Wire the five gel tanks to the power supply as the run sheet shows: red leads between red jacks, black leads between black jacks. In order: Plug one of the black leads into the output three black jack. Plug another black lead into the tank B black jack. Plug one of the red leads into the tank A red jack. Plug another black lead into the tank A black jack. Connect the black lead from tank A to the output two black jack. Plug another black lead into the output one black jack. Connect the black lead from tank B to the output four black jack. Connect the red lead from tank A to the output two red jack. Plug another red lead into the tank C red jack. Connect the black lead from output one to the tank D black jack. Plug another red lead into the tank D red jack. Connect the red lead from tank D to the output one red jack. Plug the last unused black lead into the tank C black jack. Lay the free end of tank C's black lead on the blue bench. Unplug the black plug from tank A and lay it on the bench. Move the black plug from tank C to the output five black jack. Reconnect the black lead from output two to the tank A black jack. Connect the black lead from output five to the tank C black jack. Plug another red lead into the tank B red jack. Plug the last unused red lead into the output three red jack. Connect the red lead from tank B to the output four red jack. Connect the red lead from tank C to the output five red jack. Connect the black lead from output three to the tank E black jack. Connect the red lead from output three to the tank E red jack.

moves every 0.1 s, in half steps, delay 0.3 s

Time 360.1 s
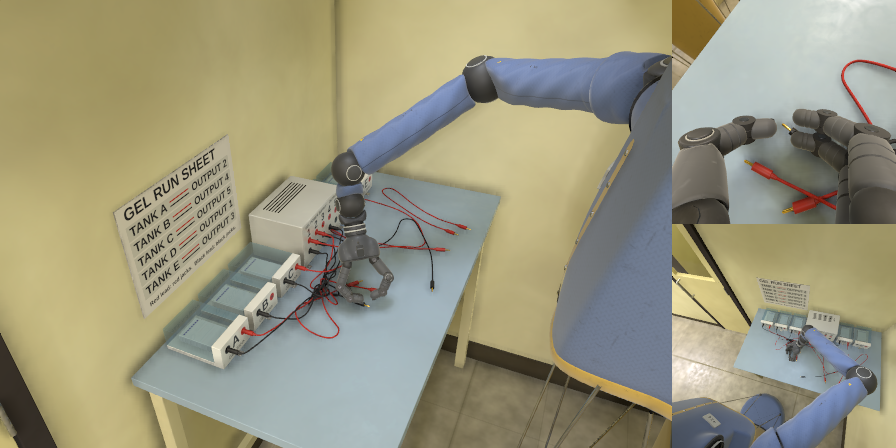C534 R513749526516584449401515494017t500480658i515519660m485520660e593623597

R495484495509428504500e387444446
R493486494509422506500e388448438
R495488495509420508500e400452439
R496490497508422510500e416454444
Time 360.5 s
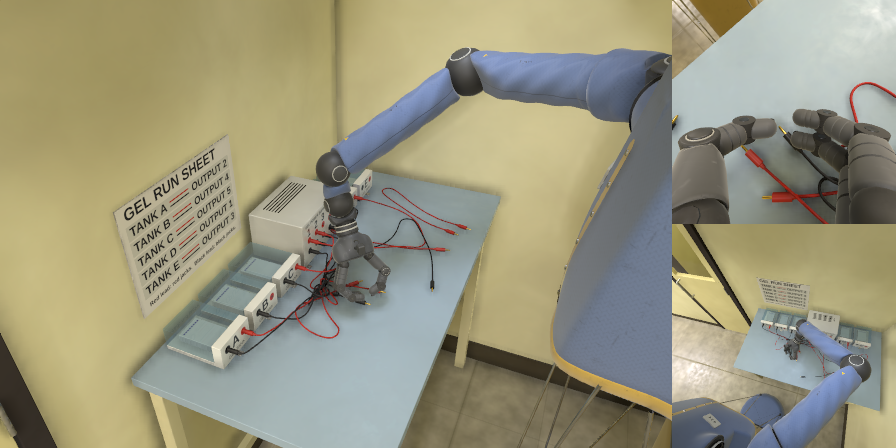C534 R513746526529587460409513461017t500480658i515519660m485519660e581617592

R496492497506422509500e427458446
R496492497504420509500e435456448
R496492497504422509500
R495494497502424511500
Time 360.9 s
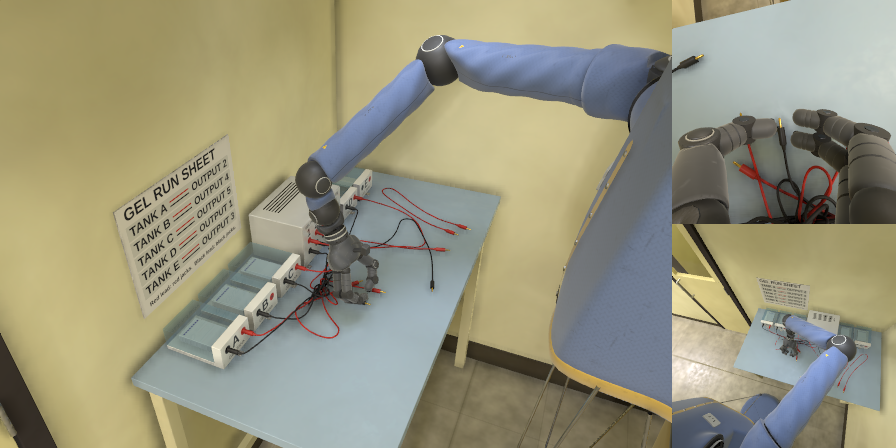C534 R512744527539591486445510417017t500480658i515519660m485519660e561605581

R496496497500422512500
R498494500498422512500e481462484
R498496498496424509500
R496496499494424509500e511498515
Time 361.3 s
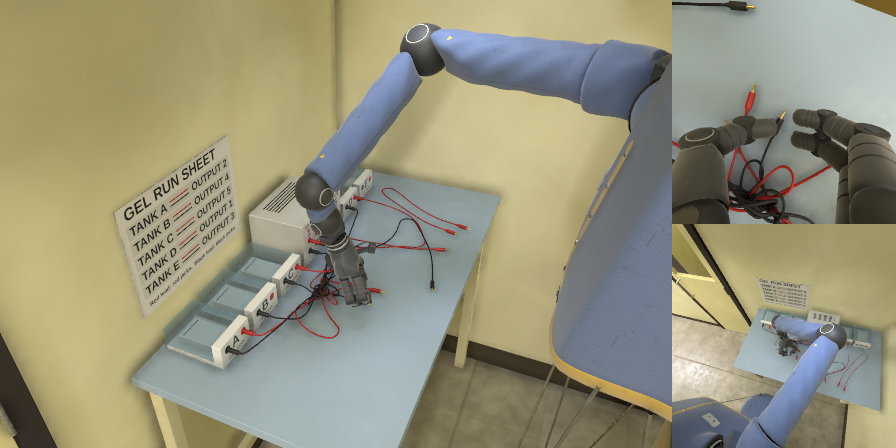C534 R510744527533594509502509400017t500480658i515519660m485519660e550596572

R498496500493424507500
R500498502491424506500
R498498502491424506500
R498496502491424504500e567544561
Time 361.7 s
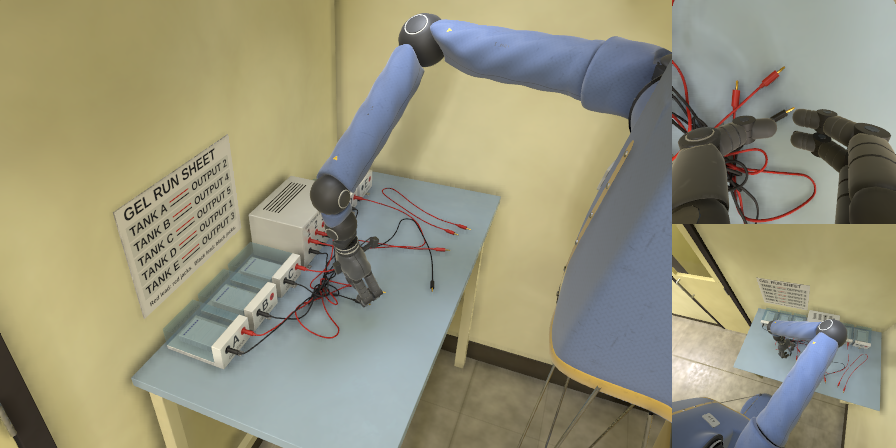C534 R509743528517596521557507418017t500480658i515519660m485519660e549590571

R496496501489424502500
R499500506489424502500
R493496503490424500500
R496500501488424498500
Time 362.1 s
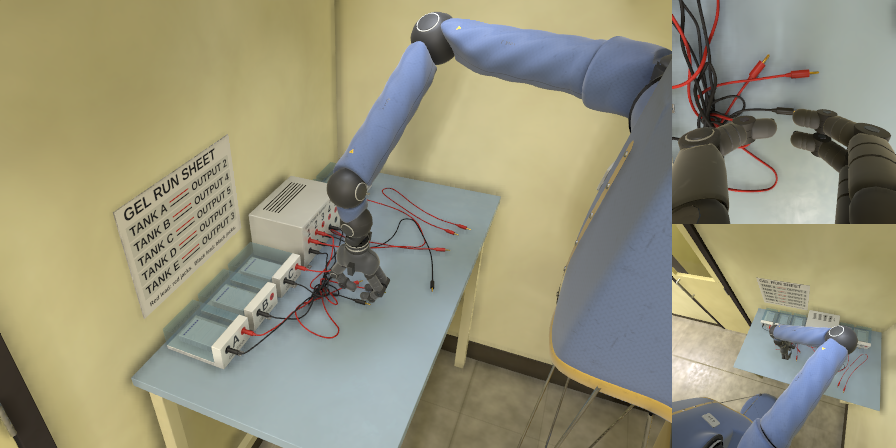C534 R508744529503598519593505464017t500480658i515519660m485519660e557592579

R494498501489424496500
R495498505491424494500
R493498505491424494500e509478506
R491500502491422492500
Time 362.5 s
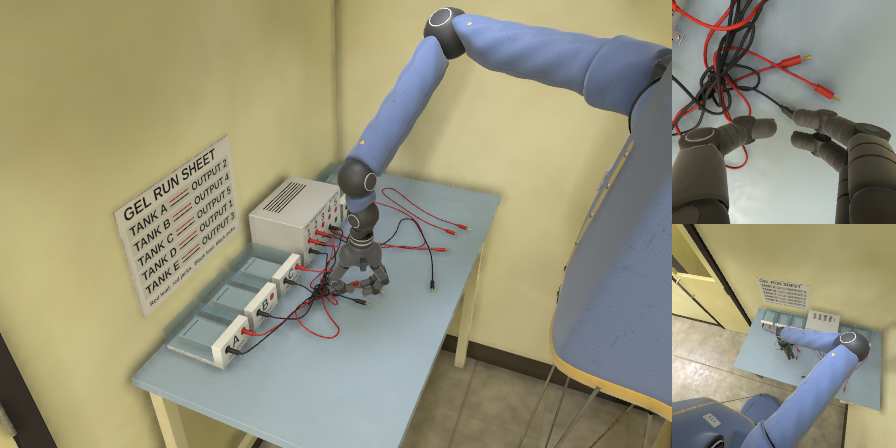C534 R507744530495599510598503522017t500480658i515519660m485519660e565591585

R489502502493426493500
R489508504497442493500
R493514505499462496500
R498510500498482498500
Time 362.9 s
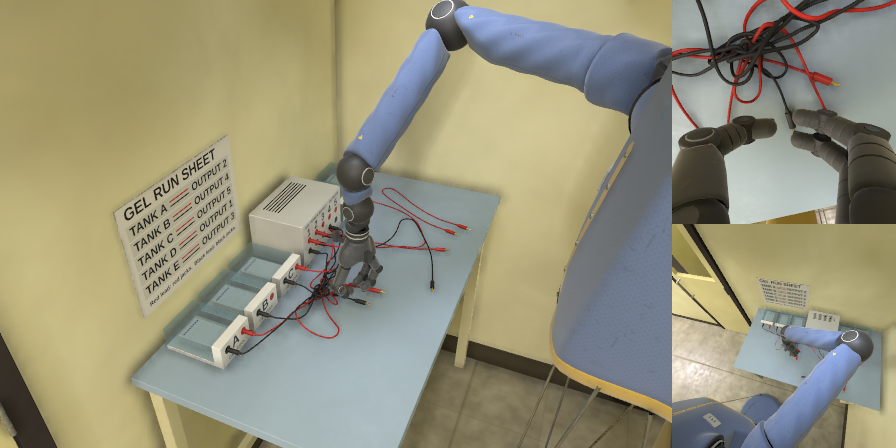C534 R505744531497600502568500573017t500480658i515519660m485519660e566586586

hold
R500496498500500500500
hold
hold
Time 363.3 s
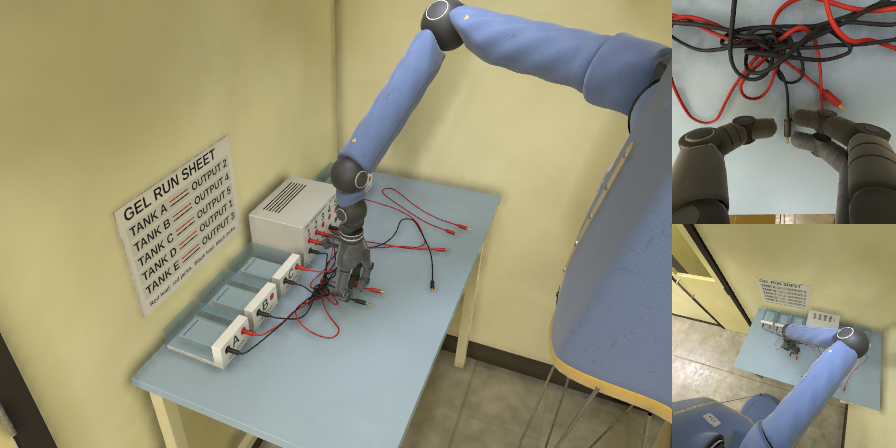C534 R503747532500600500549500587017t500480658i515519660m485519660e563585584

R501498496
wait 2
R504518501500488500500e509530508
R507536504500480502500
R505540503500486502500
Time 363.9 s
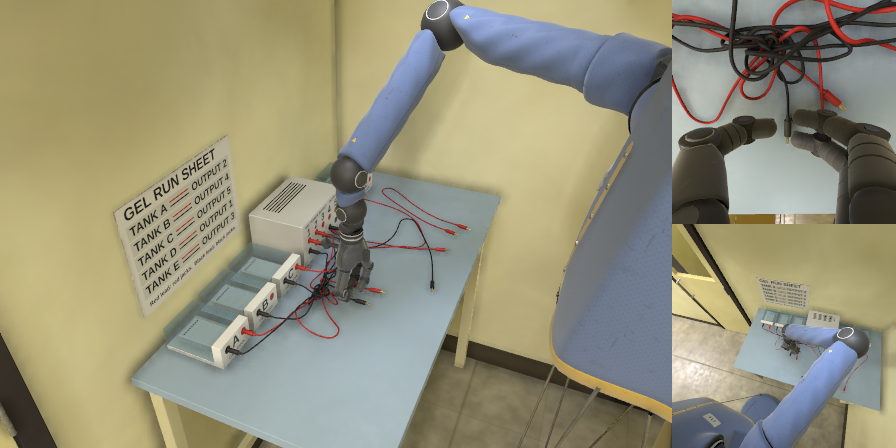C534 R503747532500600500549500587017t500480658i515519660m485519660e563585584

R500530500e527572518
R500516498e532568521
hold
hold
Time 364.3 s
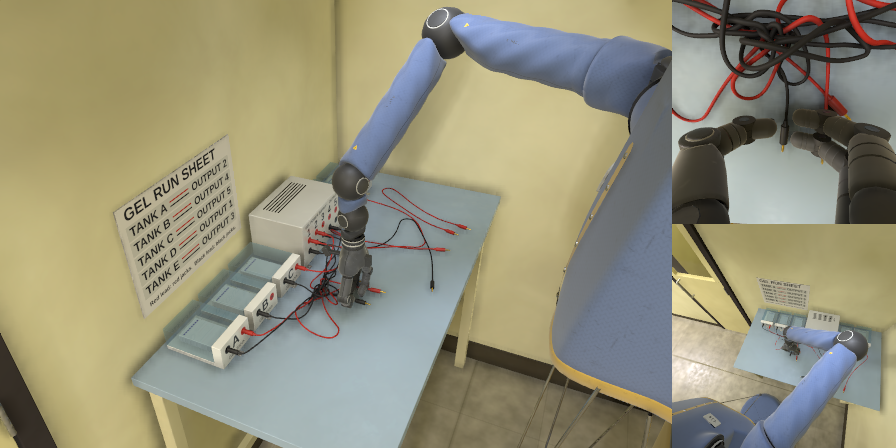C534 R504753533500600499540501592017t500480658i515519660m485519660e563591584

hold
hold
hold
hold
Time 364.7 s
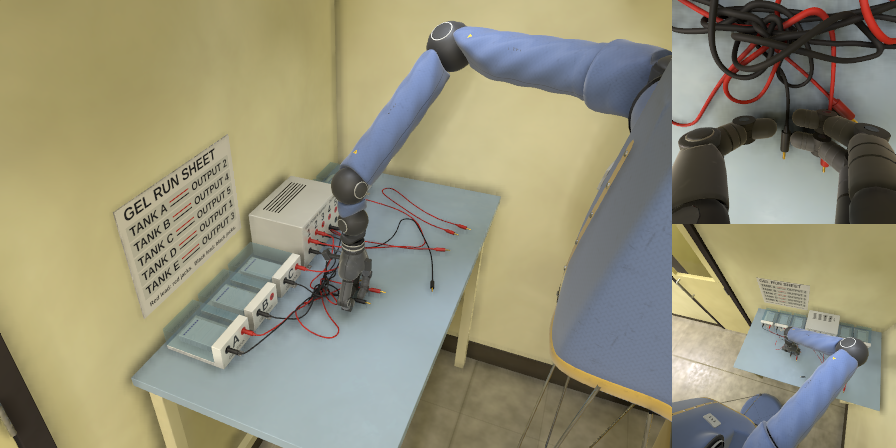C534 R504756533500600500540500592017t500480658i515519660m485519660e567599587

hold
hold
hold
R502496500e505510503
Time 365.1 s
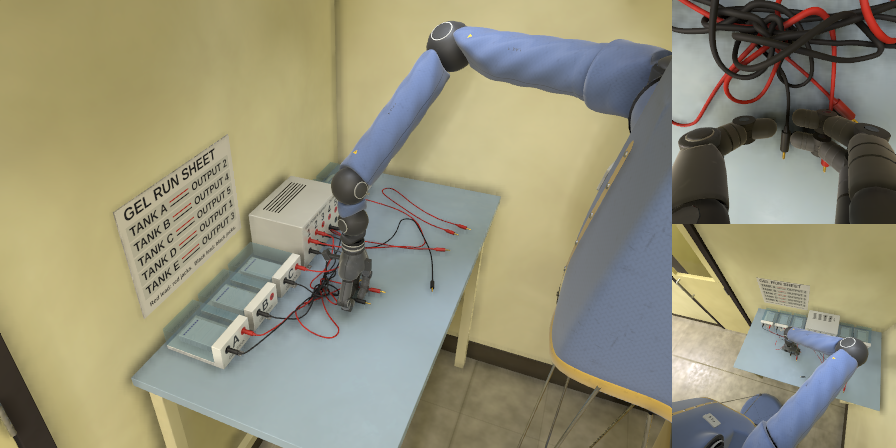C534 R504756533500600500540500592017t500480658i515519660m485519660e568599587

R504496503e511516506
R504498503e511516506
hold
hold
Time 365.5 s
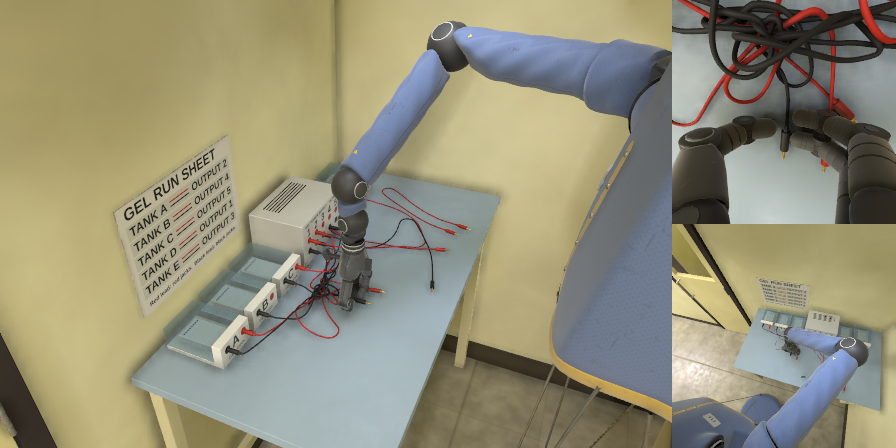C534 R504755533500600500540500592017t500480658i515519660m485519660e568599587

hold
Rt500501500i500499500m500498500
Rt500504500i500495500m500495500
Rt500504500
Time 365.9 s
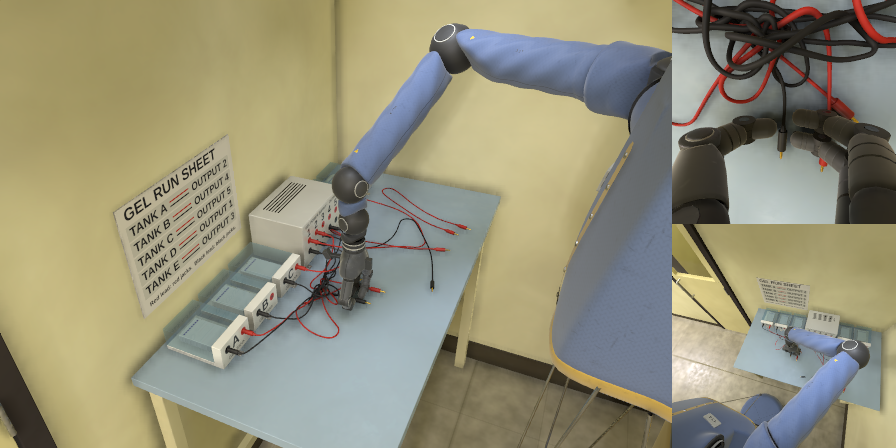C534 R504756534500600500540500592017t500480658i515519660m485519660e570601588

Rt500504500i500495500m500495500
Rt500503500i500495500m500495500
Rt500503500i500495500m500495500
Rt500498500i500495500m500500499
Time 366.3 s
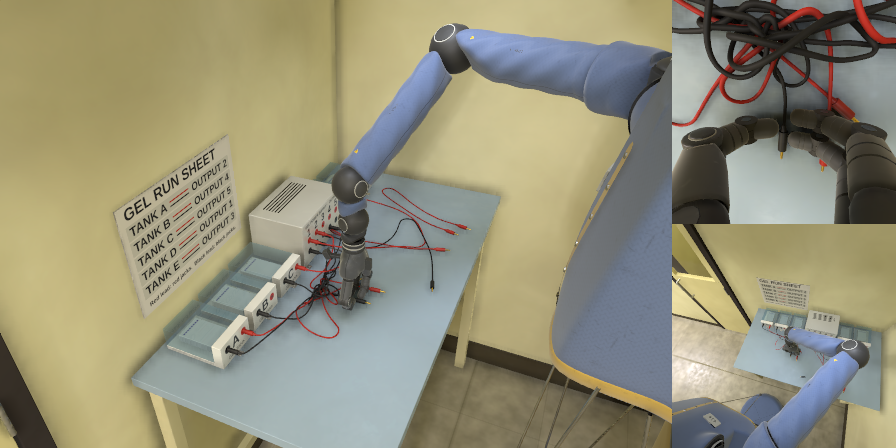C534 R504756534500600500540500592010t500483658i515515660m485515660e570601588

Rt500498500i500495500m500501500
Ri500495500
Ri500495500
Rt500502500i500500499m500499500
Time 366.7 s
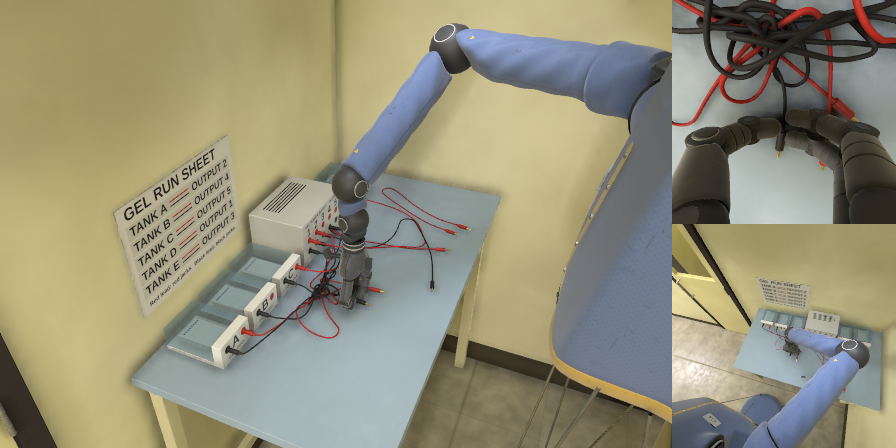C534 R504755534500600500540500592004t500485659i515510660m485512661e570601588

Rt500504499i500499499m500497499
hold
R500486498i500498499e511510506
R500472498t500503499m500497499e522516513
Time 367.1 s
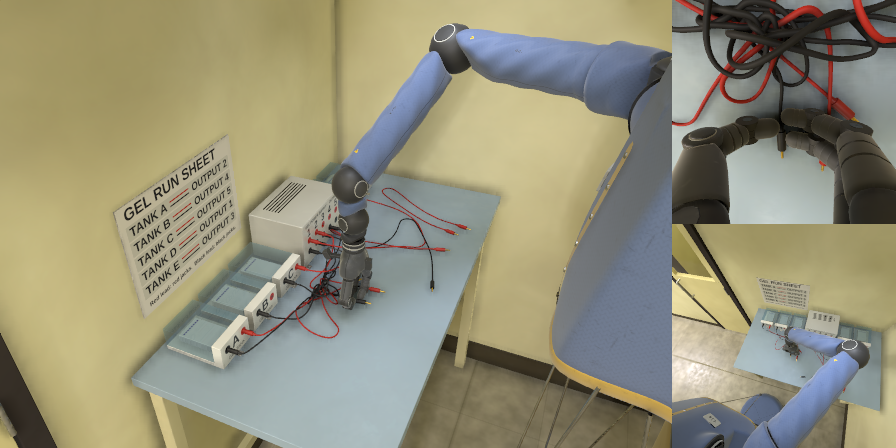C534 R504756534500600500540500592004t500483659i515506660m485513660e570601588

R502462498e520504512
R502456498i500498499e513488509
R501466496
hold
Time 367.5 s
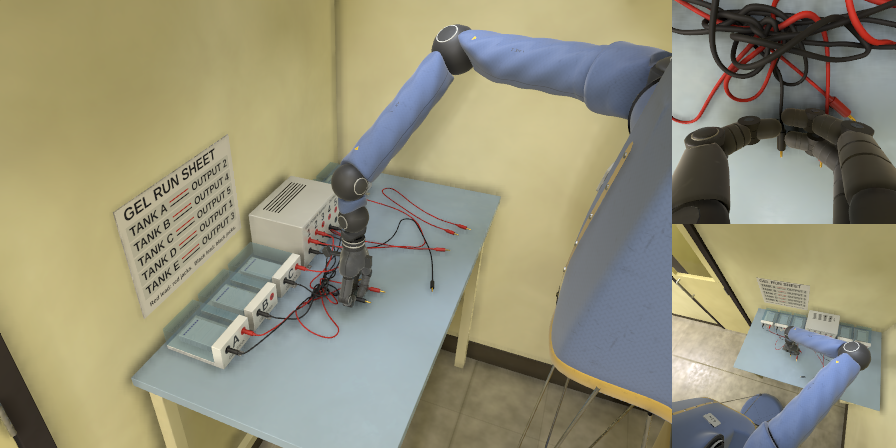C534 R504753534500600500540501592001t500485659i515506660m485512660e572602590

Ri500498499
R500498498m500497499
hold
hold
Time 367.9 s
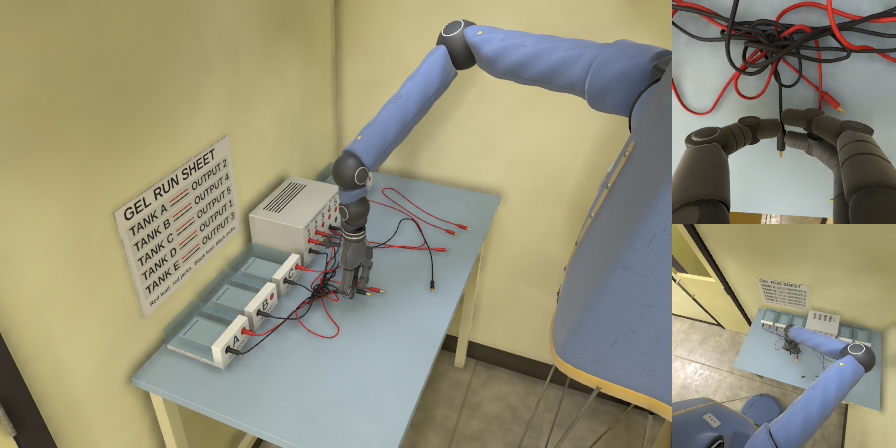C534 R505747534499600500540501592001t500486659i515506660m485512660e574599591

R505496497502496500500
R509496496502492500500
R511496496500490500500
R513496497500490500500
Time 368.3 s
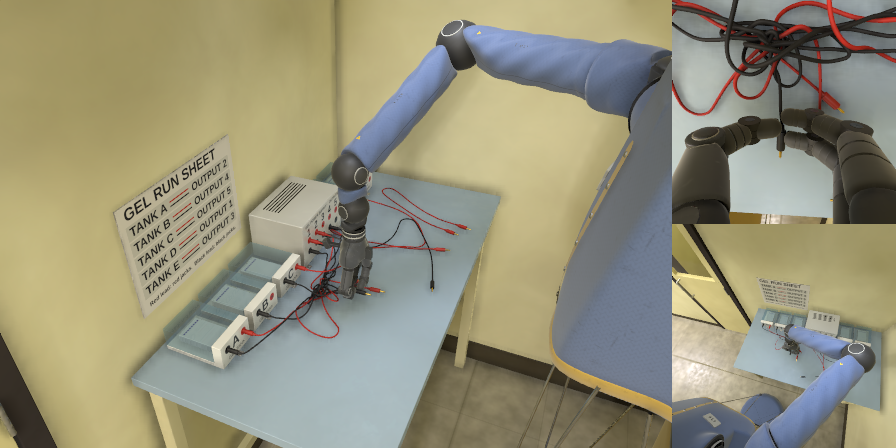C534 R504747534500600500540501592000t500485659i515506660m485511660e574599591

R513496498500490500500
R513496498500490500500
R513496498500490500500
R513496497500488500500
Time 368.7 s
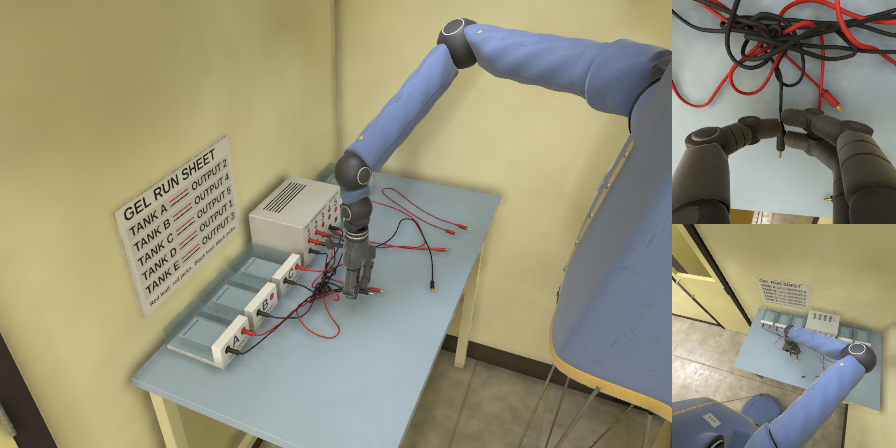C534 R507747533500600500533500594000t500485659i515506660m485511660e575598592

R511496496500488500500
R511496496500490500500
R513496497500490500500
R513496498500490500500
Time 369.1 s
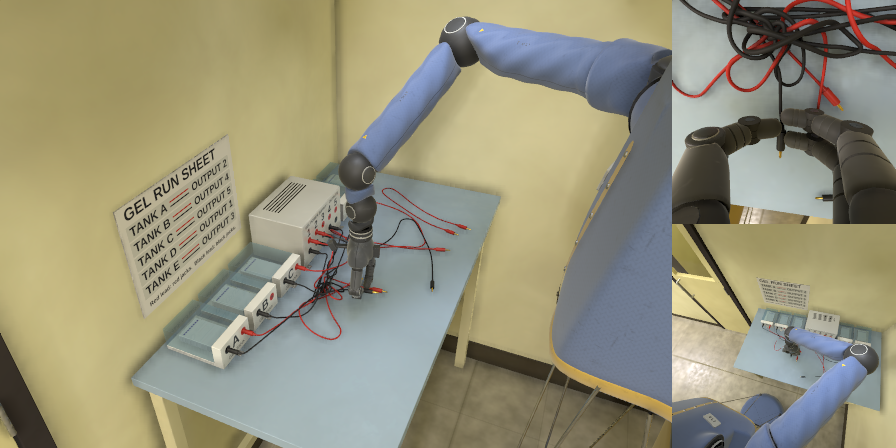C534 R509747534499600500525500597000t500485659i515505660m485511660e576598593

R513496498500490500500
R513498497500490498500t500503498i500498499
R513498497500490498500t500504498i500497499m500497499
R513496497500490500500
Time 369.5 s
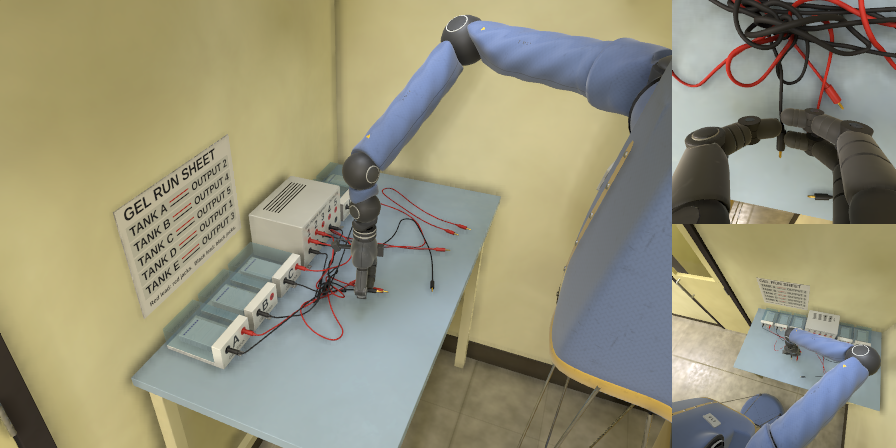C534 R511746534499600500517500598000t500485659i515505660m485511660e577597593

R513496497t500505497i500497498m500496498
R513496497500498500500t500506497i500496498m500495498
R513496497
R513498497
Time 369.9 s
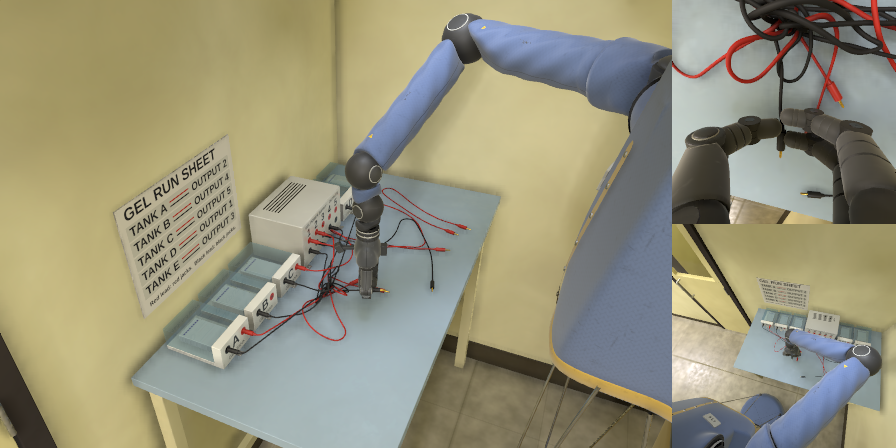C534 R514746534500600500510500600000t500486659i515505660m485511660e578596594

R515498497t500506496i500496498m500495498
R515496497
R515496497
R500498498
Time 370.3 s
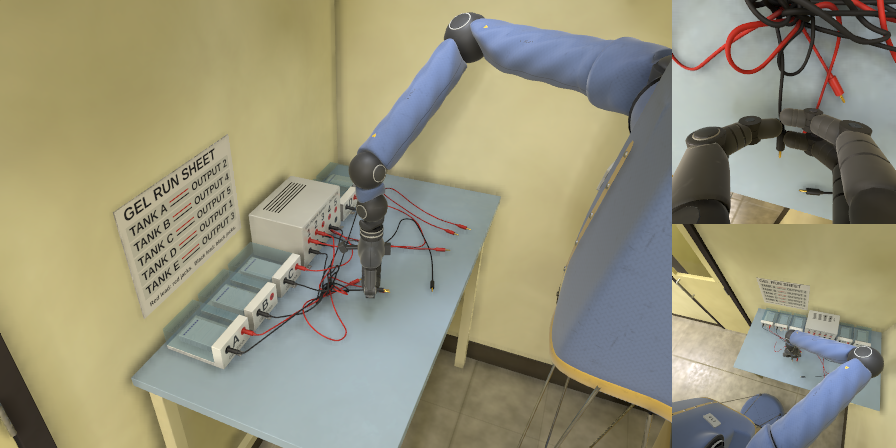C534 R516746533500600500509500600000t500486659i515504660m485511660e579596595

hold
hold
hold
hold
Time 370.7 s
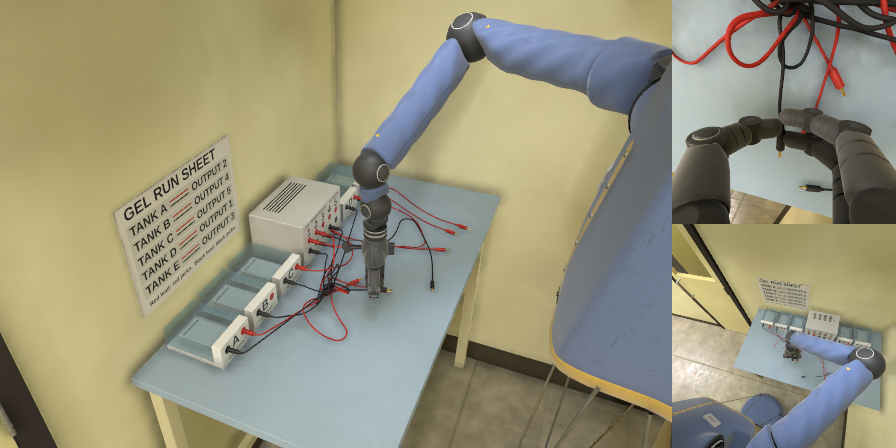C534 R518746534500600500509500600000t500486659i515504660m485511660e581596595

hold
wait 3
Rt500508495i500495497m500494497
R505498497t500509495i500494497m500493497
R507496497
